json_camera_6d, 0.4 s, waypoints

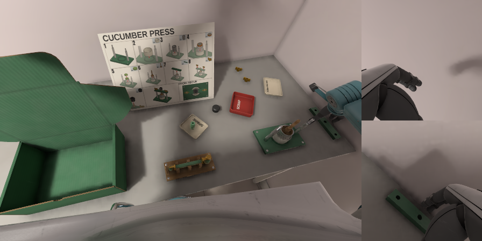R 569 0 622, 0 52 85, 98 -18 11, 96, tips 16 -12 123, 21 105 125, 4 106 126. L -124 -399 197, 5 10 99, -11 99 -10, 96, tips 15 12 123, 21 -106 124, 4 -106 125. Base. Camera 561, 0 -52 -85
{"right": {"position": [0.569, 0.000, 0.622], "rotation": [-0.216, -0.834, 0.508, 0.976, -0.184, 0.113], "gripper": 0.096, "thumb": [0.016, -0.012, 0.123], "index": [0.021, 0.105, 0.125], "middle": [0.004, 0.106, 0.126]}, "left": {"position": [-0.124, -0.399, 0.197], "rotation": [0.992, 0.108, -0.065, -0.114, 0.989, -0.096], "gripper": 0.096, "thumb": [0.015, 0.012, 0.123], "index": [0.021, -0.106, 0.124], "middle": [0.004, -0.106, 0.125]}, "base": [0.000, 0.000, 0.000]}

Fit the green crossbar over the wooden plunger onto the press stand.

{"right": {"position": [0.568, 0.008, 0.635], "rotation": [-0.216, -0.834, 0.507, 0.976, -0.185, 0.112], "gripper": 0.096, "thumb": [0.016, -0.012, 0.124], "index": [0.021, 0.105, 0.125], "middle": [0.004, 0.106, 0.126]}, "left": {"position": [-0.124, -0.399, 0.197], "rotation": [0.992, 0.108, -0.065, -0.114, 0.989, -0.096], "gripper": 0.096, "thumb": [0.015, 0.012, 0.123], "index": [0.021, -0.106, 0.124], "middle": [0.004, -0.106, 0.125]}, "base": [0.000, 0.000, 0.000]}
